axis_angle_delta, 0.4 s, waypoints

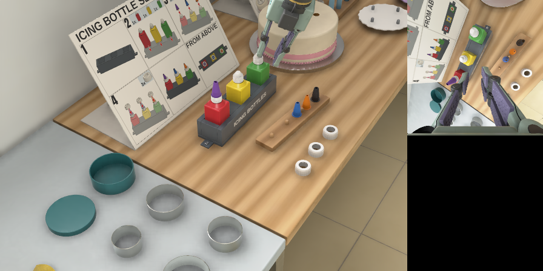R 655 190 207, 33 4 -94, -86 -39 -32, 26. Base. Camera 176 1087 869, 45 -60 -66, -82 -56 -5

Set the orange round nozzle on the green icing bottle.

position: -3.8 -6.4 -0.1; rotation: 0.51 0.27 -0.82 30.4
base: 0.0 0.0 0.0
